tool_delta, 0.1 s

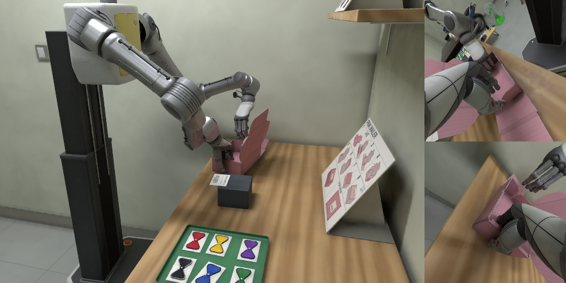R 50 609 1307, 18 97 -18, 50 6 86, 6, tips 16 34 134, 25 57 133, 6 56 132, -11 47 58. L 144 516 1497, 18 98 2, 50 -10 86, 26, tips 15 -29 134, 25 -72 135, 7 -72 135, -12 -73 131. Base. Camera 1430, 0 35 94, 100 1 0

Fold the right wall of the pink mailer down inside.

R499498496499501500498t500501500i499499500m499499500r500500500 L500500500500500500501t500500500i500500500m500500500r500500500 B500500500
